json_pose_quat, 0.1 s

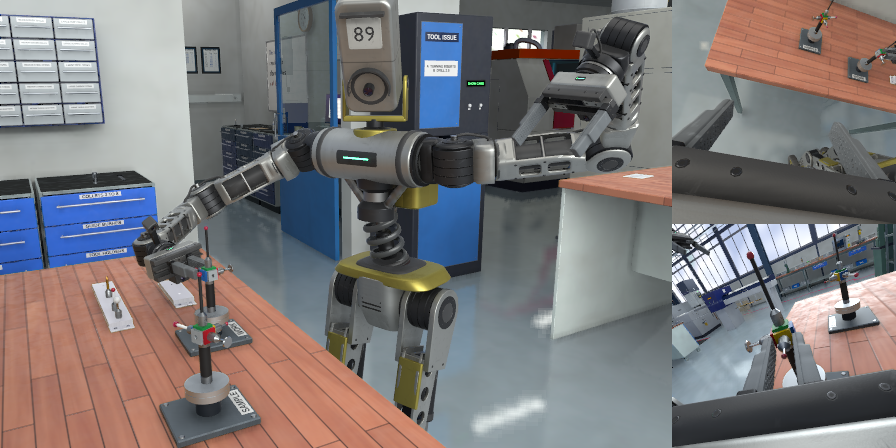R 498 -84 136, 7 100 0, 99 -7 -14, 21. L 239 491 400, 61 -29 -74, -37 -93 6, 110. Base. Camera 1138 839 486, -73 -64 -23, -66 75 -1
{"right": {"position": [0.498, -0.084, 0.136], "rotation": [0.517, -0.550, -0.446, -0.481], "gripper": 0.021}, "left": {"position": [0.239, 0.491, 0.400], "rotation": [0.096, 0.918, -0.163, 0.348], "gripper": 0.110}, "base": [0.000, 0.000, 0.000]}

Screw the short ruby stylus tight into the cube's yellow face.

{"right": {"position": [0.499, -0.084, 0.137], "rotation": [0.409, -0.450, -0.547, -0.575]}}
